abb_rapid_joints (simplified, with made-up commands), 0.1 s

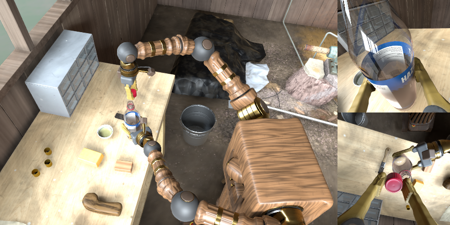R joints 134 41 55 70 120 98 -144, 523 -350 1159, 0 -1 -100, 26 97 -1, 33. L joints 91 -17 67 59 6 11 99, 534 -323 975, 43 -85 -31, -89 -45 0, 71. Torso joints 378. Camera 429 425 2019, -5 -61 -79, -100 5 2
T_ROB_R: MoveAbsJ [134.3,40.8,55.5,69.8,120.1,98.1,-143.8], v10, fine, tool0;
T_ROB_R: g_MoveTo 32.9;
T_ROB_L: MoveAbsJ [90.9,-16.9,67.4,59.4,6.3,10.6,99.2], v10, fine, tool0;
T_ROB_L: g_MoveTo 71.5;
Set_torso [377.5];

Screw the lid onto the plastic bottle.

T_ROB_R: MoveAbsJ [132.4,37.7,57.3,69.0,121.1,97.2,-146.5], v200, fine, tool0;
T_ROB_R: g_MoveTo 0.1;
T_ROB_L: g_MoveTo 70.2;
